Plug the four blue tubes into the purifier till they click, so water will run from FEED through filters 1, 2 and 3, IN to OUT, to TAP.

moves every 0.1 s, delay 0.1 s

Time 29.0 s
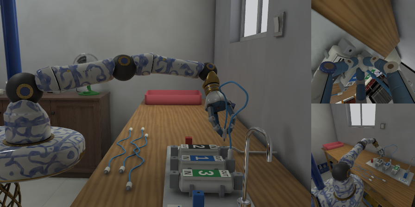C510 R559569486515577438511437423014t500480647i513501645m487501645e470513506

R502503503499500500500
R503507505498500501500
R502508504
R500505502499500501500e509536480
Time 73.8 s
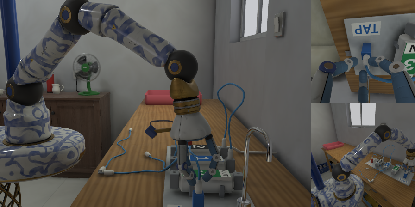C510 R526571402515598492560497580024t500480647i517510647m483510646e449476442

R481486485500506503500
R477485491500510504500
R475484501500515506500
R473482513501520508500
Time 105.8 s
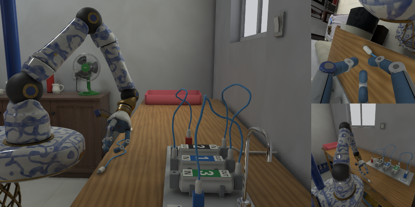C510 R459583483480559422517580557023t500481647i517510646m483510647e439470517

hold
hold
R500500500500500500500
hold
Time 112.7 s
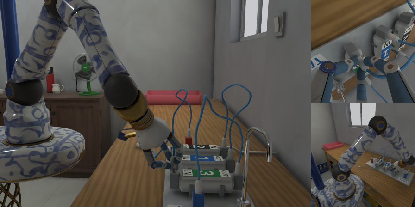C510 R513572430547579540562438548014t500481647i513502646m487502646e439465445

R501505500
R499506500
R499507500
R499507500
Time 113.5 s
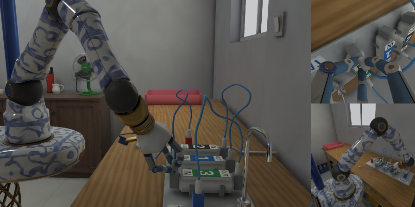C510 R513575430547579540562438548015t500481647i513505647m487505646e441467444

Ri490498496m510498496
R501502501500500501500i499500500m501500500
R501501501497500503500t500499500i501500500m499500500
R501499502492501506500t500498500i501501500m499501500
R501496503488501510500t500497500i501501499m498501499
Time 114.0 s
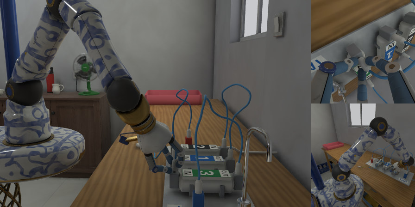C510 R513575430545581537564441550018t500480647i515505647m486505647e441467445

R502494503485501512500t500496500i501502500m498502500
R503494502484502512500t500498500i502502500m498502500
R503494502483502512500t500501500
R502494503483502513500e512499538
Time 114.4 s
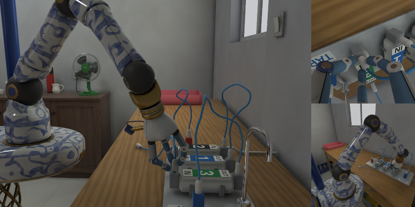C510 R513573431532593518572464559024t500477647i517507647m484507647e442463456

R503494502484502512500i502503500m498502500e513503538
R502495502486501510500m498503500
R501496501490501507500
R501498500495501504500i500502500
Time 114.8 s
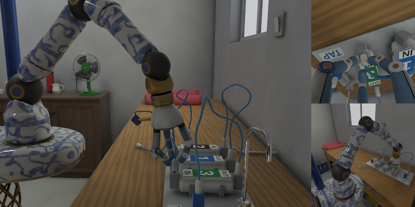C510 R514571431518598497577488563026t500478647i519509647m482509647e447464471

hold
R500500500
hold
hold
R500500503t500503500i496498500m503499500
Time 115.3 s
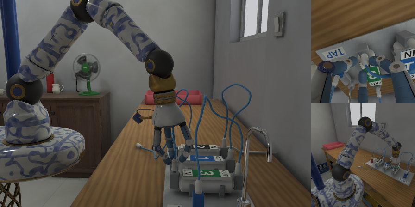C510 R514571431516599495577491563027t500478647i518511647m481510647e448464473

R500499506t500509500i495497500m505498500
Rt500506500i495497500
Rt500505500i494497500m505497500
Rt500504500m505497500
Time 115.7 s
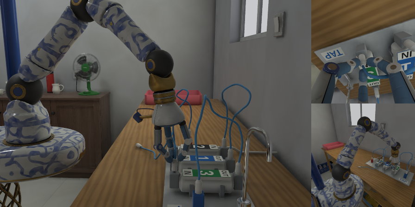C510 R514570433516599495577491563016t500485647i514508647m485508647e447464474

R500500499t500501499i497498498m502499499
R499501498t500510495i487492492m513493493
R499503498t500501500i499499500m502499500
R500505498t500504499i494497497m506497497
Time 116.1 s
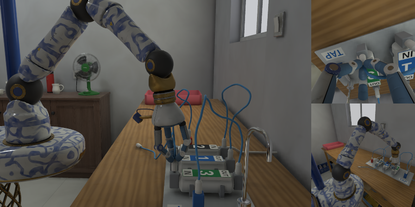C510 R514571432516599495577491563004t500490645i509505645m490505646e447464474

R500509499m506497497
R500512500
R500513500
R500513500
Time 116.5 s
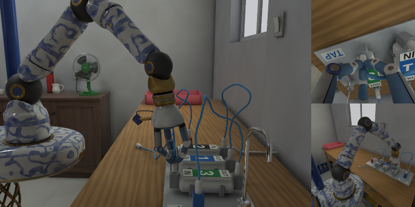C510 R514572432516598495577491563004t500491645i508505645m490506645e448464473

R500511500
hold
R501511500
hold
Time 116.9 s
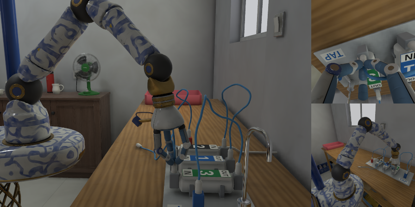C510 R514573432517598494577490563004t500491645i508505645m490506645e448465473

hold
R500506501t500501499i496497498m505497498
R499501501t500496501i501500500m500500499
R499500501t500491502i507503502m495503501
R498500500499500500500t500491502i509505502m494504501
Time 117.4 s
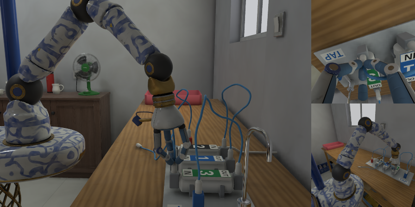C510 R514573432516599495577491563007t500488645i509505645m489506645e448465473

R497497498t500493501i508505502m494504502
R496495497500500500500i504502501m496503501
R492492494t500499500i501501500m499501500
R487491491501501501500
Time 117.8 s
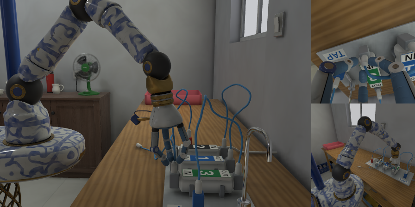C510 R512571431516598494577491563024t500480647i517510647m483510647e447464473

R481489489501503502500
R476489489501505503500
R472491496502508505500
R471493505503511507500
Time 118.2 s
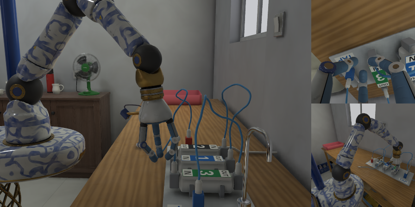C510 R504567427513599495581492559023t500480647i517510647m483510647e442460472

R471495517504515511500
R472497528505518513500e499498518
R476499537506521515500
R481500543506523516500
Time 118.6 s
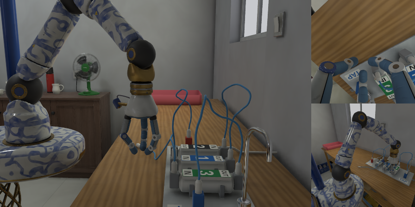C510 R491565435497600500592503538023t500480647i517510647m483510646e439458476

R486500547506523517500
R490500550506524517500
R494501551507524516500
R495501552507524516500
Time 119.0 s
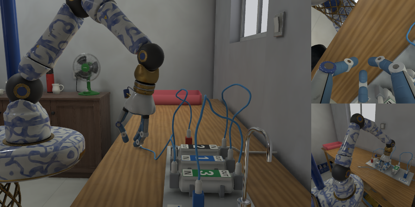C510 R484565455476596512597523506023t500480647i517510647m483510646e441459484

R496502552507523516500e514513514
R498504552507524516500e515515514
R501507550507523516500
R504510549507523516500
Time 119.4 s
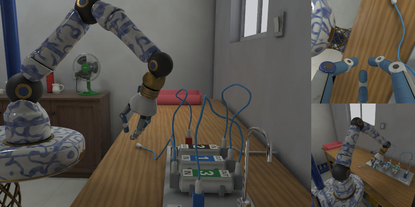C510 R482566477463587531586545477023t500480647i517510647m483510646e446464490

R506514548507523515500
R508516546507523514500
R509517545507523514500
R510519544507523514500e518523508
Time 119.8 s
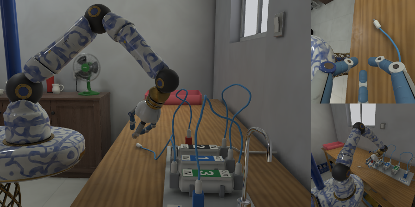C510 R484572500458573554560567455023t500480647i517510647m483510646e454473494

R509521540507522514500
R507522534506520513500
R506520525505516510500
R504518518504513507500
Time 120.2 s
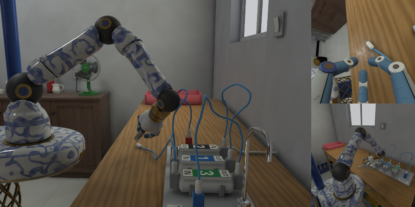C510 R486580514462561570532579448023t500480647i517510647m483510646e461482496

R502514510503509505500
R501509503502506503500
R500505500
hold
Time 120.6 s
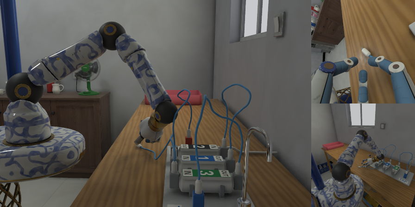C510 R487585517466557575523582447023t500480647i517510647m483510646e463485495

hold
hold
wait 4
R499501504500499500500
R497504509500498500500
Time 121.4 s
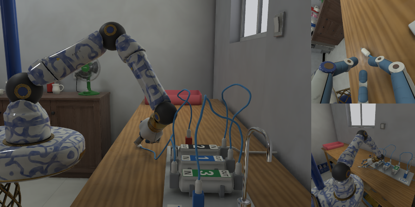C510 R487585517466557575523582448023t500480647i517510647m483510646e463485495

R495508517500496500500
R493512522500494500500
R493514522500495500500
R494514518500496499500
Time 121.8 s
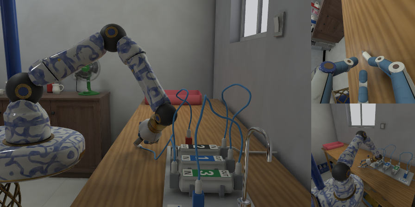C510 R485588523462557573526582449023t500480647i517510647m483510646e463487498

R497513511
R498512505500499500500e503510507
R499509502
R499506501
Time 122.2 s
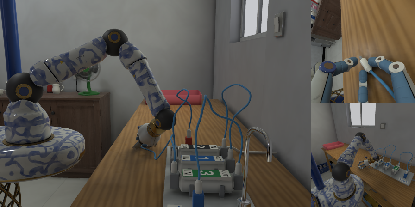C510 R483594528460557571528582450023t500480647i517510647m483510646e464491502

hold
Rm499503501
Ri501505502m499505502
Ri501506502m499506502
Ri489497500m511497500
Ri477492490m523492490
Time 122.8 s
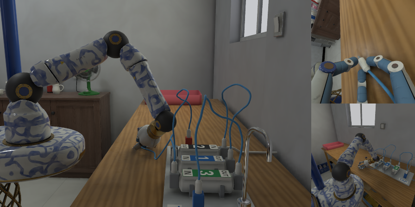C510 R483595528460557571528582450021t500480647i517506646m484506646e465492502

Rm521493490
Ri480497490m520497490
Rm519498491
hold
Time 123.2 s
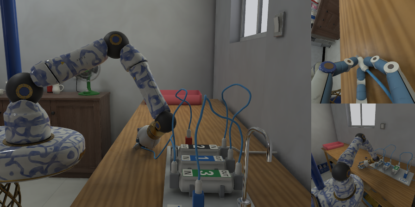C510 R482595529460557571528582450015t500480647i513502646m487502646e465493502

hold
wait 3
R500497500498500499500
R500493500497500498500
R500487499494500496500
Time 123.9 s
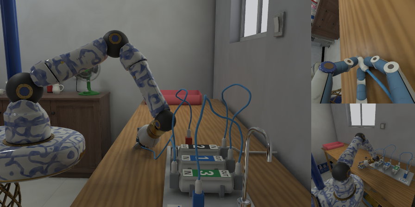C510 R483595528460559570529581449015t500480647i513502646m487502646e464492503

R502481498491499494500
R504473495487499492500
R507468491483499490500
R509464487479499489500
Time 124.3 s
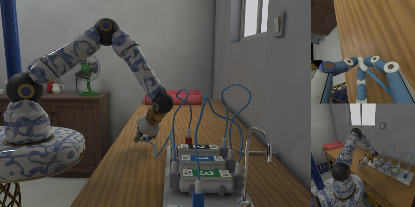C510 R484586527466572560537569438015t500480647i513502646m487502646e456481506

R512464484477499487500e457466514
R515466481476499486500e459473513
R517470477476499486500e464480512
R520477474476499486500
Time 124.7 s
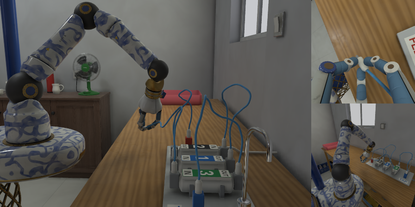C510 R490572519482593533548537421015t500480647i513502646m487502646e439466510

R522483472476499487500
R524490470476499486500
R525495469476499486500
R525498468475499486500
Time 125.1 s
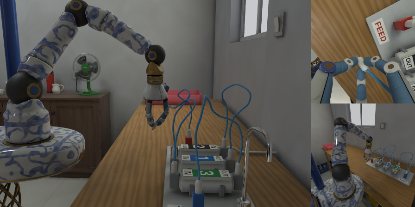C510 R501565506502600501553500415015t500480647i513502646m487502646e429463516

R525500469475498486500
R523503473476498487500
R519506477478499488500
R514507483482499489500e495530534
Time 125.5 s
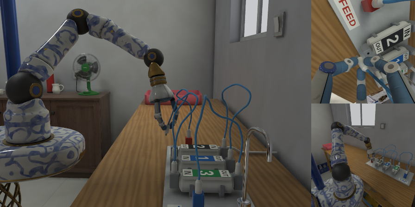C510 R511565493522593469551462423015t500480647i513502646m487502646e427470526

R509507488485499491500e495528529
R505506493489499494500e495522521
R503505497494499496500
R501503498497500498500
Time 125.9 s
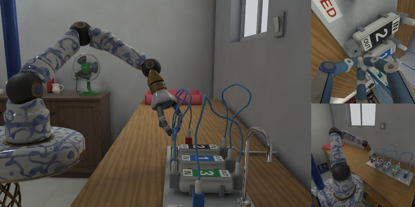C510 R515567489532582454547443432015t500480647i513502646m487502646e425480537

R500501499
hold
hold
R501506501
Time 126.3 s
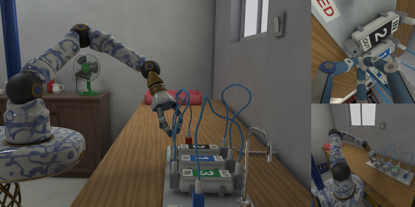C510 R515568488533581452546442433015t500480647i513502646m487502646e425482539

R502511502
R502511500
R500507497
R499504495
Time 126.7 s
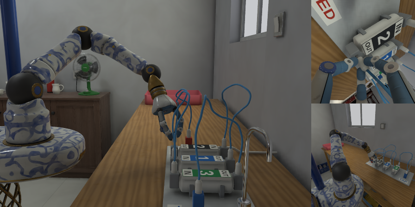C510 R516572488533581452546442433015t500480647i513502646m487502646e426484540

R500504496
R500505498
R500506501
R499507502
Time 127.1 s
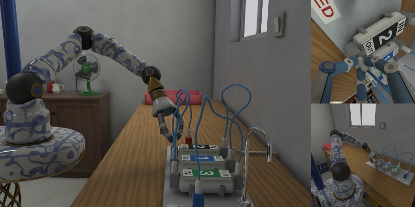C510 R516573487534581452546442433015t500480647i513503646m487503646e427484539

R500508502
hold
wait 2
Ri490498496m510498496
R500503499502500501500i499500500m501500500
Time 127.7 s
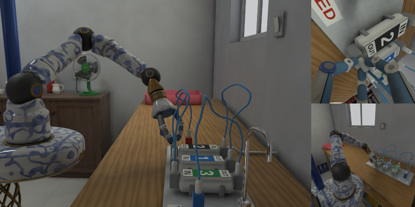C510 R516574488534581452546441433015t500480647i513504646m487504646e428485540

R500500498507499502500t500499500i501500500m499500500
R500496497513499504500t500498500i501501500m499501500
R501494495518498506500t500497500i501501499m499501499
R502492495521498507500t500496500i501502500m498502500
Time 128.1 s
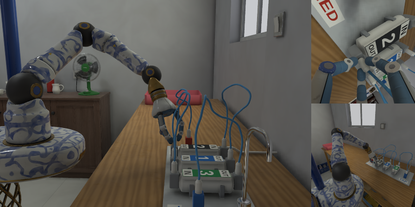C510 R516574488531586460548449428019t500479647i515504647m485504647e430479534

R502491495522498507500t500498500i501502499m498502500
R501491496522498507500t500501500i501502500
R501493497519498506500i503503500m497503500
R501494498514498505500t500502500i503503500m498503500
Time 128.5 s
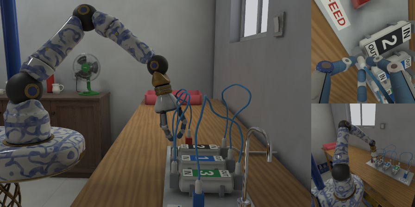C510 R516572487522597488554478419023t500476647i516507646m483506647e437467513

R500497499508499503500i502503500m499503500
Rm500502500
hold
Rm500501500
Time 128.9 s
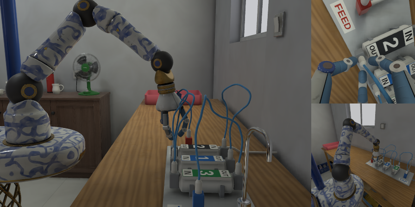C510 R516571486517599501556491418026t500478647i519510646m482510647e440465505

hold
hold
R501499501t500502500i499500500m502499500
R501499502t500508500i494497500m506496500
Rt500505500i497499500m503498500
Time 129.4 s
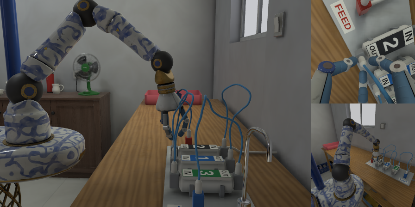C510 R516570487517599501556491418026t500479647i519510646m482510647e440465505

Rt500513494i484491492m516491491
Rt500502500i498499500m502499500
R499500499t500502501i498499501
R499502499t500499503m495503503
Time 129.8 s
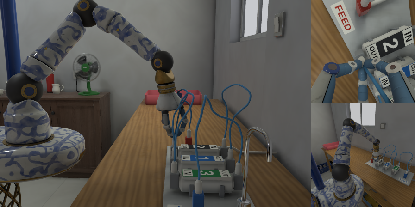C510 R517570487517599501556491418006t500490644i510505644m490505644e440465505

R499504498t500506497i492496496m508496496
R499506499t500523485i472484478m530483477
R499507499t500525483i470483475m532482474
R500509500t500519488i476486482m525486481
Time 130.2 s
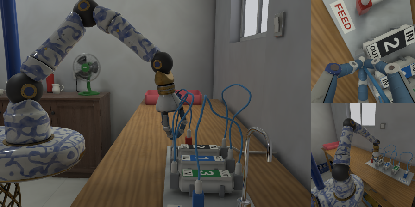C510 R516571486517599501556491418004t500491645i509505644m490505645e440465505

R501512501t500517490i477487484m524486483
R500513501m524486483
R501514500t500513493i481489488m519489487
Rt500509496i486492492m514492492
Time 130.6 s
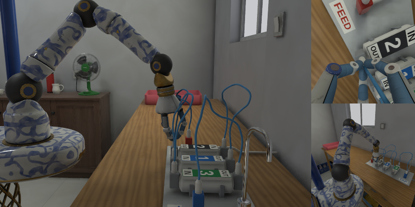C510 R516573486518598501556491417004t500492644i509505644m490506645e441465505

Rt500505498i491495496m509495496
Rt500502499i495498498m505497498
hold
hold
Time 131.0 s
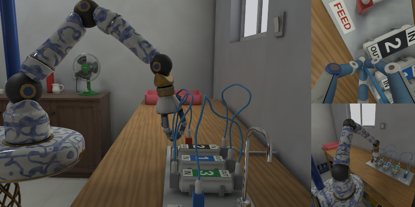C510 R516573486518598501556491417005t500490645i510505645m490506645e441465505

hold
R500505500t500502500i495498499
R500501500500500500500t500495501i501502500m498501500
R500500500t500482502i513509502m486508502
R500500500t500474502i521513502m479512502
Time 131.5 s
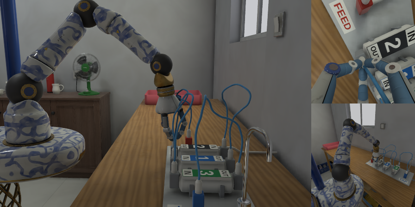C510 R516573486518598501556491417009t500488645i512506645m489506645e441465505

R499497502t500479501m480511502
R497494505i512507500
R493492509m495503500
R490490514
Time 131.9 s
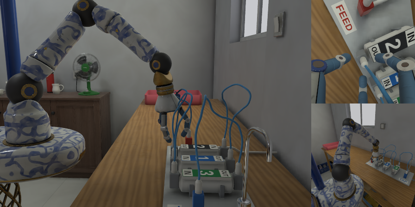C510 R515571488518598501556491417056t500463647i531518647m468518647e439464505

R486486520t500499500
R484483525501500500500
R482479528501500499500e472487507
R481476530
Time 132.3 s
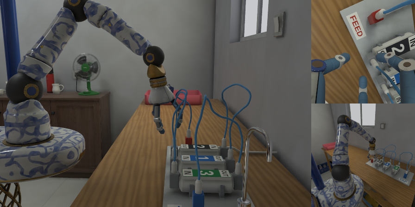C510 R509565497519598502556491417059t500462647i533519647m468518647e431460507

R479475533500500499500
R478476534501500498500
R477480537502500497500
R476486538
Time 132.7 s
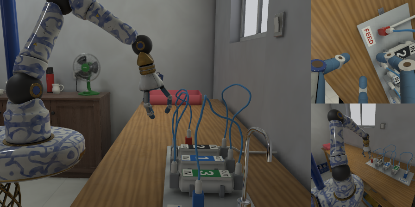C510 R500554511522598504556491417059t500462647i533519647m468518647e417454507

R479491535501500498500
R482494530501500498500
R487496521
R492498513e492500503
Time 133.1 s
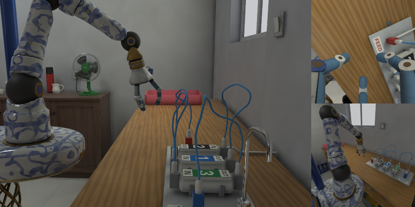C510 R491550525525597505555490417059t500462647i533519647m468518647e406450505

R497499506500500500500e496501504
hold
R500500500
hold
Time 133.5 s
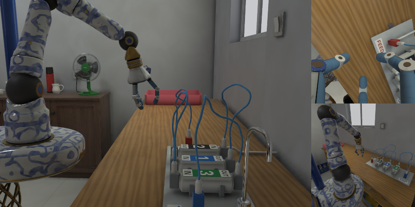C510 R489550527525597505555490417059t500462647i533519647m468518647e404450506

hold
hold
hold
hold
